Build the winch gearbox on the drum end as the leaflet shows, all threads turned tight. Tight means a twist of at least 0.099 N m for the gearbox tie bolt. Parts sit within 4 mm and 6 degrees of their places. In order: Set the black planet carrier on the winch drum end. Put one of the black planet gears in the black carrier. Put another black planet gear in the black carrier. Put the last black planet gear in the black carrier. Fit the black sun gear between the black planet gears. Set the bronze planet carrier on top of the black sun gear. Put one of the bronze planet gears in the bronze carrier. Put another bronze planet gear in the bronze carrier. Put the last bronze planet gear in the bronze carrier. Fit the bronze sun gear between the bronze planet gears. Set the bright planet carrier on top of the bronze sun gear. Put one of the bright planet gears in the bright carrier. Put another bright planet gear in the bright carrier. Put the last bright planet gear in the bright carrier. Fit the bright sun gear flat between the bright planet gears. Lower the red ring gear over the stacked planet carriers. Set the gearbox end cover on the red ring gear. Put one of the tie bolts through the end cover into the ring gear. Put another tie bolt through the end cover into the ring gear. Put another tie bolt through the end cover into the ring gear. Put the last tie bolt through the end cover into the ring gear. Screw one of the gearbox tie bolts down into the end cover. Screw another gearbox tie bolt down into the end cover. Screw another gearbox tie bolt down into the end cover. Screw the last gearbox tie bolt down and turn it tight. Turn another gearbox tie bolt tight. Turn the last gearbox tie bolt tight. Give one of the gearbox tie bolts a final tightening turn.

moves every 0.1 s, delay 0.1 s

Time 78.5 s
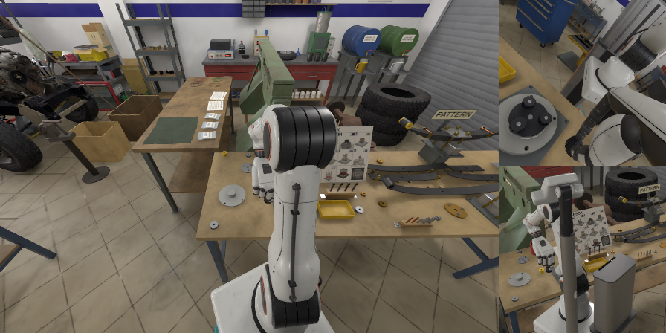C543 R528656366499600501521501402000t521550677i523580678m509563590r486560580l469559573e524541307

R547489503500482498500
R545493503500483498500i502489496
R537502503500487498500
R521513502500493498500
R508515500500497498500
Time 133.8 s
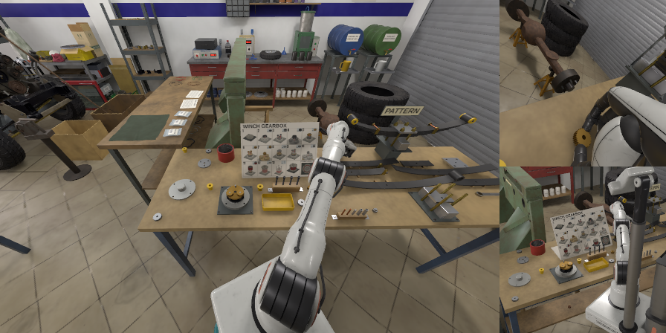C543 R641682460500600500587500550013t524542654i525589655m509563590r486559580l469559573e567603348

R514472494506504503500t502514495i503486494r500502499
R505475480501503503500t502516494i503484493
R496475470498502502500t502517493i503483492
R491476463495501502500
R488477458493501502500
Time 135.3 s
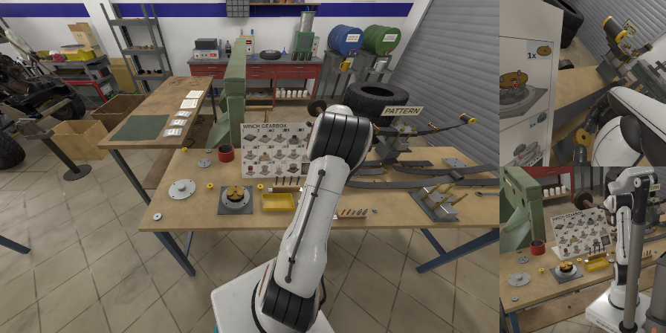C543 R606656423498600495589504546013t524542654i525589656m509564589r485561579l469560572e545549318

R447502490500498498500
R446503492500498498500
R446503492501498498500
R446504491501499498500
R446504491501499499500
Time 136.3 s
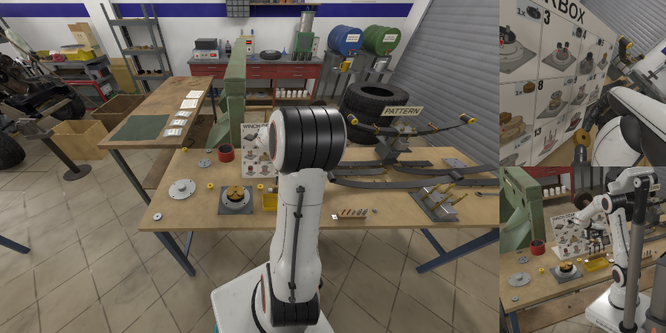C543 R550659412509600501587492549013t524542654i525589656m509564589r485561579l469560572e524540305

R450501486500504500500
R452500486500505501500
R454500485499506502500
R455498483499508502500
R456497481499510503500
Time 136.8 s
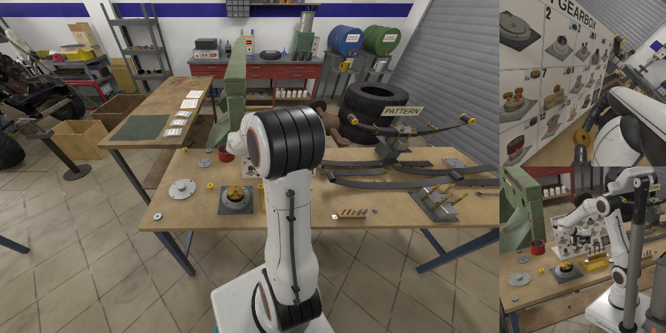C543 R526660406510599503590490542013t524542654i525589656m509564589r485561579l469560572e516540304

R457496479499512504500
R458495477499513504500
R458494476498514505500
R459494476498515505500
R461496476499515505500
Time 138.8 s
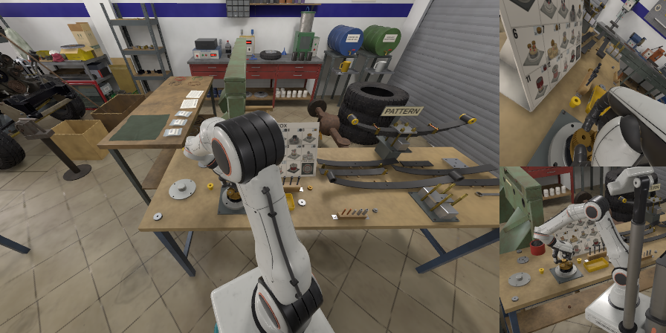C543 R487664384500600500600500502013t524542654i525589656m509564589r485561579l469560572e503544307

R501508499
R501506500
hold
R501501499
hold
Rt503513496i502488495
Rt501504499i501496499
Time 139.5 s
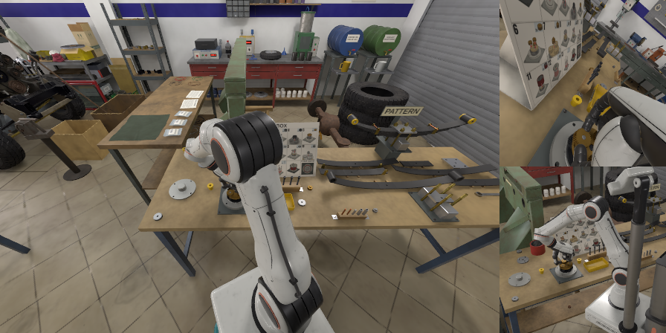C543 R487666385501600500600499502013t524542654i525589655m509564589r485561579l469560572e503545308

Rt500499500i500501500
hold
Rt499499500i499502500
Rt500498500
R501501499t500498500
Ri500501501
Ri500502501
Rr501500500l499500500
hold
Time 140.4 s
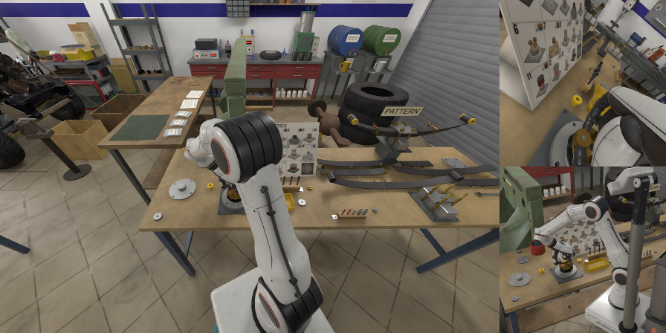C543 R487666385500600500600500502018t524538654i525591655m509564589r486561579l468560572e503545308

hold
R501489499t499500500i500502501
R503478499500501500500t500504501i499503502m499498517r499496515l503496513
R517472501500504500500t501504500i500499500m499498516r499496514l503496512
R532474503500507500500t501505499i500496499m500499509r500498508l502498507
R544479504500510501500t501500500i500499500m500500503r500500503l500500503
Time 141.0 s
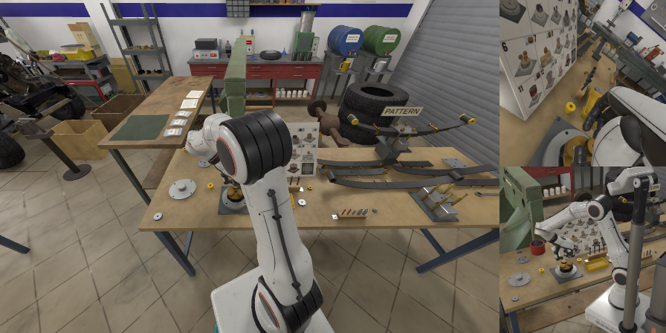C543 R492657385501600500600499498014t524542654i525593656m508562604r486557592l470556583e506543305

R550484504499512500500t500501500i500499500m500500501r500500501l500500501
R553487505499513499500t500499501i500500501m500500502r500500502
R553488505500513499500i500498500
R554489505500513499500t500502499i500496499m500500498r500500497l500500498
R554491505500513499500t500501500i499500500m500500501r500499500l500500501
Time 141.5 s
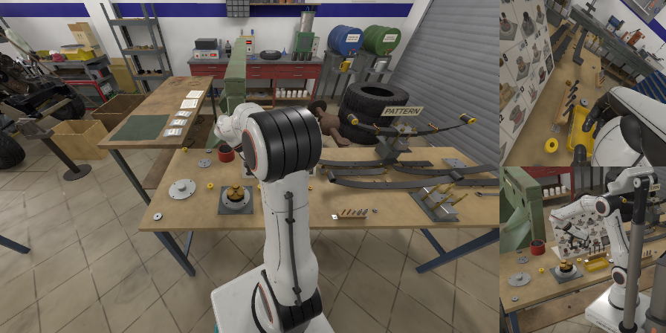C543 R519649388499600500597501476013t524542655i525591656m509561605r486557594l470556584e515540303

R554494505500513499500t500500501i500501500r500500501
R554497504500513499500t500499501l501500501
R555500505500513498500
R555502505500514498500
R554505505500514499500
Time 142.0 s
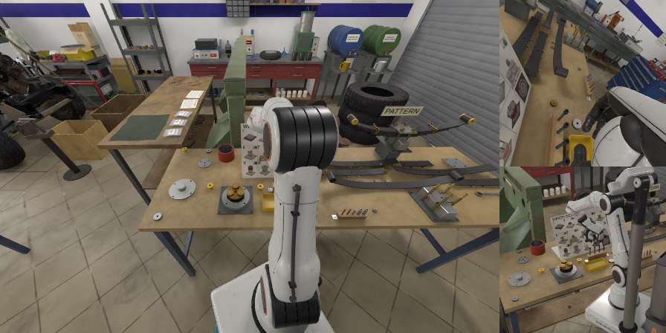C543 R548647391499600500588501453012t524542655i525591656m509561606r486557594l470556585e523541307

R554507505500513499500
R553510504500512499500
R550515504500512499500
R541525503501510499500
R531535503501507498500
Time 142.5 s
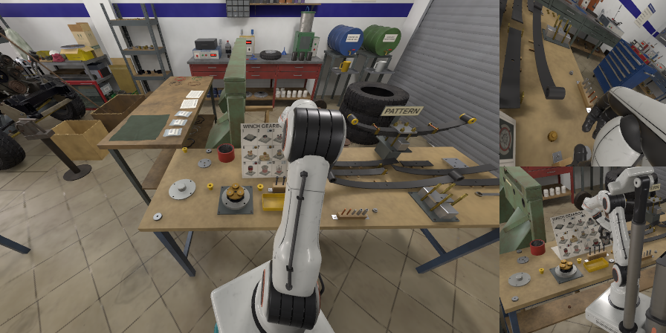C543 R576653394498600499574501433012t524542655i525591656m509561606r486557594l470556585e533546318

R517534501500504498500
R506527500
R500514499501500499500
R499505499
R499499499
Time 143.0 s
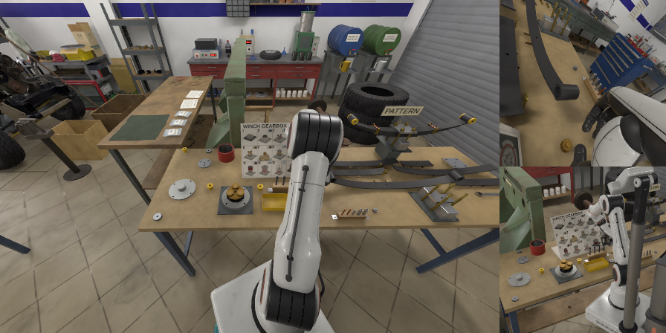C543 R582667394500600499570500429012t524542655i525591656m509561606r486557594l470556585e537553326

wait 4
R499499499
hold
hold
hold
R501508500
R503518502
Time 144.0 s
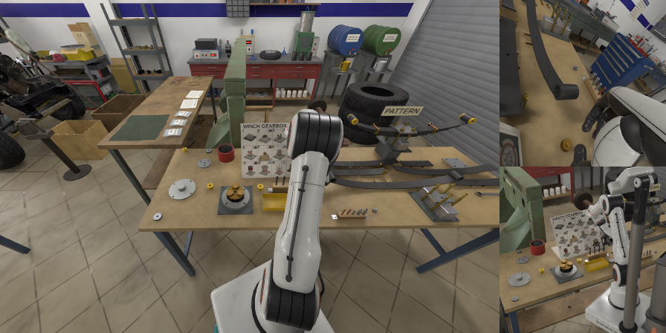C543 R582667394500600500571500429012t524542655i525591656m509561606r486557594l470556585e537553326

R503524502
R502522501
R501516499
R500511499
R500505499
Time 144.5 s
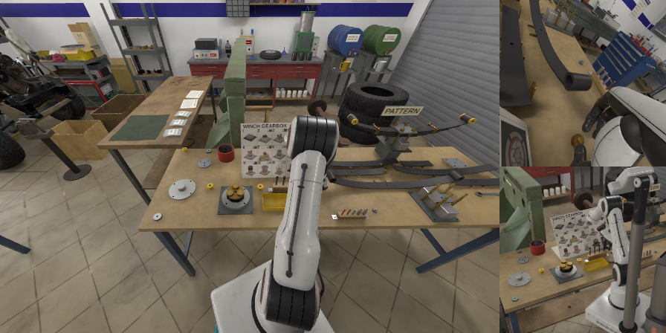C543 R583678395500600499571500429012t524542655i525591656m509561606r486557594l470556585e539557331

hold
hold
Rt500503499i500498500
Rt500506500i500495501
Rt500505500i500495500
Ri501495500
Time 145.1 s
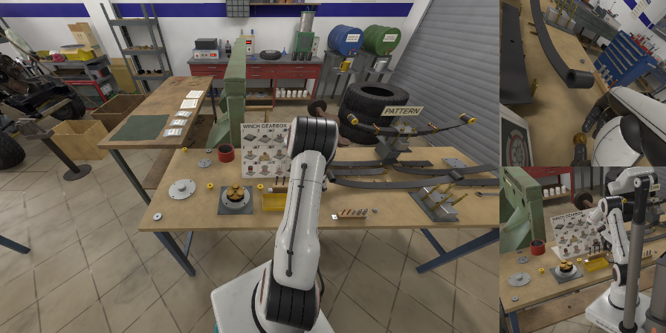C543 R583680395500600500571500429009t524545654i525589657m509561606r486557594l470556585e539558331

Rt500497500i501494500
hold
Rt500500499i500499499m500500499r500500499
Rt500504499i500499498m500500497r500500497l500500498
Rm500499495r500500496l500500496
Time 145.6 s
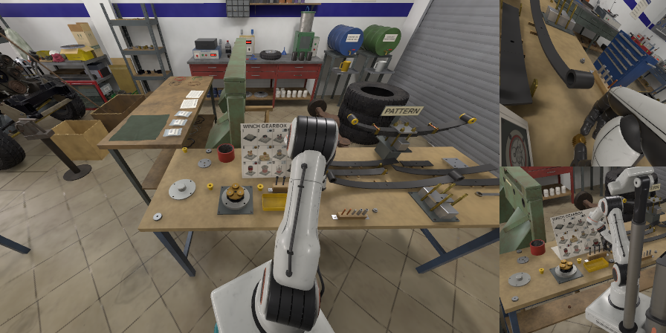C543 R583680395500600500571500429006t524545655i526583657m509561605r486557594l470556585e539558331

Rt500506498i500496498m500500495r500500496
Rt501506498m500500495r500500496l501501496
Ri501495498m500500495r500500496l501501496
Rt501507498i501494498m500500496r500501496
R499498499m500500496r500501496l500501497
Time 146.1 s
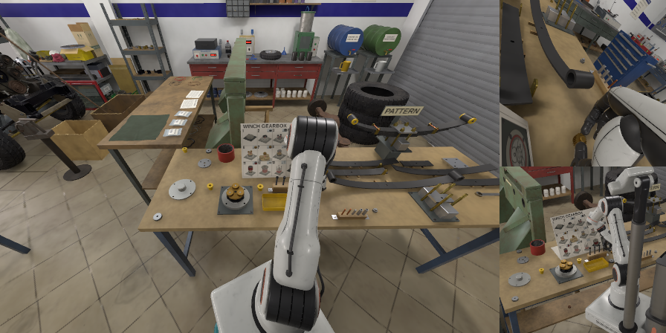C543 R583680395500600500571500429005t524546655i525584656m509561597r486557587l470557579e539558331

R499488499m500500496r500501496l500501497
R500475499
R500461499t501506497m500501497r499501497l500501497
R498452498
R489450497500498500500m500502498r499502498l500501498
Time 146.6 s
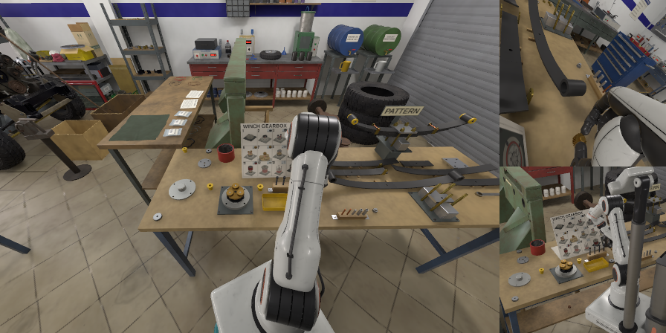C543 R583670395500600500571500429004t524547655i525584657m509562592r486558582l470558574e538554327

R478454496500495500500
R466462493500492500500
R457471491499490500500m500501499r500502499
R452476491499489500500
R451479490499488500500
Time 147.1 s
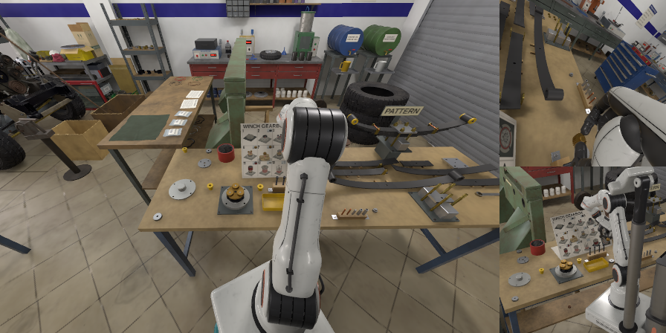C543 R569648393500600501578501438006t524547655i525584657m509564590r486560580l469559572e531544314

R450484490499488500500
R449489490500488501500
R448495490500488501500
R448501489499488501500
R448506489499488501500
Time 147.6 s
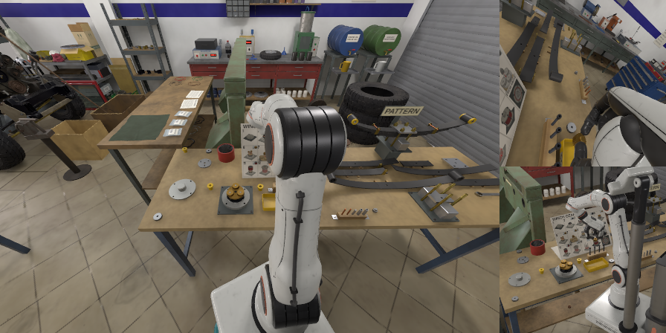C543 R542640388501600501590500457006t524547655i525584657m509564589r486561579l469559572e523539302

R448509490500488501500
R449512490500488501500
R450515490500488501500
R451517491500488502500
R452518491499488502500
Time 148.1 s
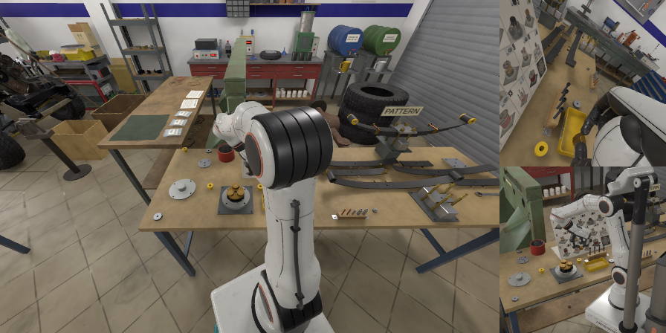C543 R517645383501600500597499476006t524547655i525584657m509564589r486561579l469559572e516538298

R453519490499488502500
R457519491500489501500
R465517493500492501500
R474513495500494502500
R487506498
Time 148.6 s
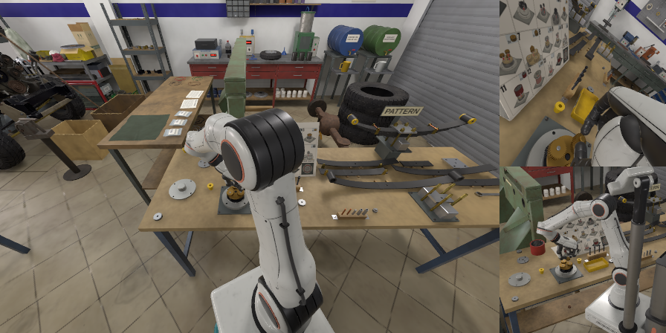C543 R491656378502600500600498498006t524547655i525584657m509564589r486561579l469559572e507540300

R497501499
hold
hold
hold
hold
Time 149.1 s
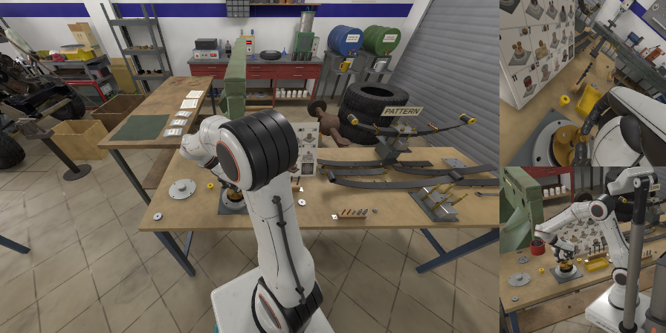C543 R487658377500600500600500501006t524547655i525584657m509564589r486561579l469559572e506541300

R502499500
hold
hold
hold
R500504500
R500507500
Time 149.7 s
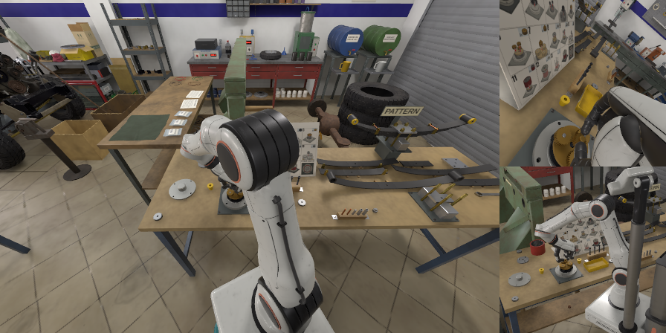C543 R487658378500600500600500501006t524546655i525584657m509564589r486561579l469559572e507541300

R500507500
R501505499
hold
R501500499
hold
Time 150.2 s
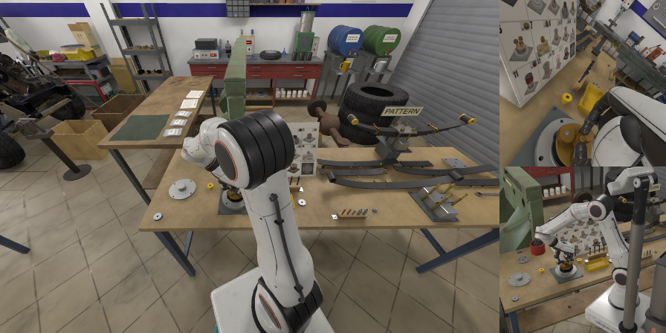C543 R487661378500600500600500501006t524547655i525584657m509564589r486561579l469559572e505541302

hold
R501503500
R501505500t500507497
R501504499
R501501499
hold
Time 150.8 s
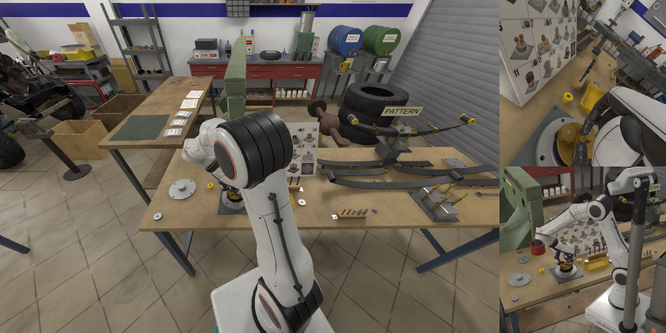C543 R487663378500600500600500501006t524547655i525584657m509564589r486561579l469559572e505542302

hold
Rt500503498i500497499
Rt501500500i500499500
Rt500499500i500501500
Rt500498500i500502500
Rt500497500i500503500
Rt500496500i499504500
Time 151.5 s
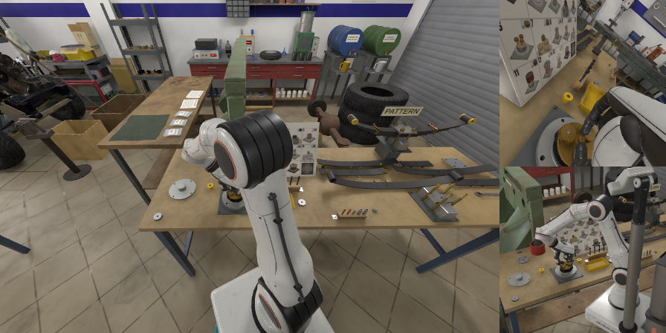C543 R487663378500600500600500501007t524546655i526584656m509564589r486561579l469559572e505542302

Rt500496501i499504501
Ri499504501
Rt500497501
hold
hold
hold
